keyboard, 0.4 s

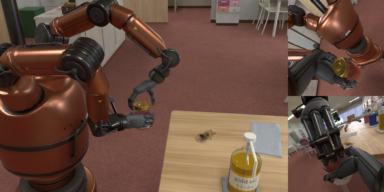R -22 592 1004, 27 34 90, 96 1 -29, 63, tips 10 1 105, 18 80 107, 3 74 106, -12 77 103. L -22 537 996, -2 100 1, 97 2 23, 76, tips 14 5 104, 17 -84 105, 3 -84 105, -10 -83 102. Camera 664, -1 45 89, 100 3 0

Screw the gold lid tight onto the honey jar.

R> d4 r1 s7 e1 x14 thumb 1 0 1 L> a1 r40 w6 q3 x1
